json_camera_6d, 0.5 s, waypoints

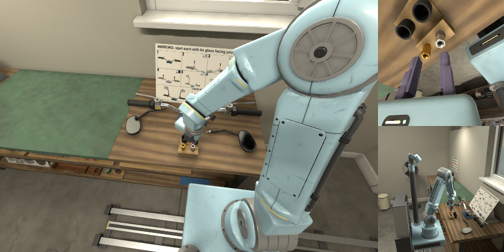R 19 61 616, 0 58 82, 80 48 -34, 32. Base. Camera 647, 0 -58 -81
{"arm": {"position": [0.019, 0.061, 0.616], "rotation": [0.594, -0.656, 0.465, 0.804, 0.484, -0.344], "gripper": 0.032}, "base": [0.000, 0.000, 0.000]}

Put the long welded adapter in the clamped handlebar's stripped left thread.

{"arm": {"position": [0.025, 0.075, 0.618], "rotation": [0.594, -0.657, 0.465, 0.805, 0.485, -0.343], "gripper": 0.032}, "base": [0.000, 0.000, 0.000]}
